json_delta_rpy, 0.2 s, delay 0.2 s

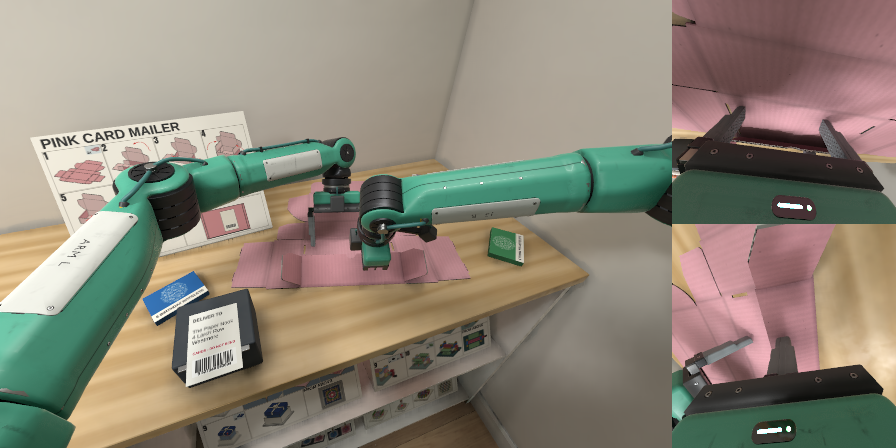R 557 -38 37, 32 3 -95, -94 -10 -32, 0. L 633 34 18, -49 -5 -87, 10 -100 0, 110. Base. Camera 137 5 487, 77 5 -64, 7 -100 0

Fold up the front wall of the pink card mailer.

{"right": {"position": {"x": -27.1, "y": -18.2, "z": 8.1}, "rotation": {"roll": 0.5, "pitch": 4.1, "yaw": -4.7}}, "left": {"position": {"x": -0.5, "y": 0.0, "z": 0.4}}}
